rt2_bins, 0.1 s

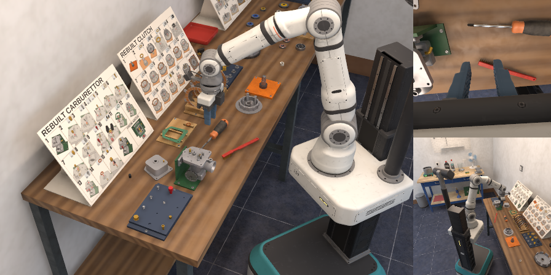R 404 -260 1012, 1 0 -100, -81 -59 -1, 30. Base. Camera 1066 941 2119, -36 -66 -66, -88 47 0

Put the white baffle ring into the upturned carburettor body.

0 112 118 128 128 128 128 185 128 128 128
